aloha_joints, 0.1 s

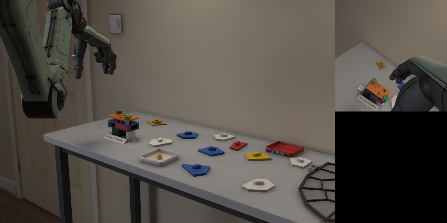R joints -39 23 122 -24 -113 23, 529 287 262, 0 0 -100, 100 0 0, 107, tips 20 -8 149, 30 117 150, 8 120 150, -14 48 80. Torso joints 680. Camera -401 -961 499, 70 68 -24, 69 -72 -1
[-0.686, 0.400, 2.128, -0.424, -1.966, 0.404, 0.93, 0.020, -0.008, 0.149, 0.030, 0.117, 0.150, 0.008, 0.120, 0.150, -0.014, 0.048, 0.080, 0.680]

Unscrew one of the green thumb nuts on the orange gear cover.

[-0.609, 0.382, 2.077, -0.364, -1.883, 0.380, 0.78, 0.020, 0.002, 0.149, 0.030, 0.106, 0.150, 0.008, 0.109, 0.150, -0.013, 0.049, 0.080, 0.680]
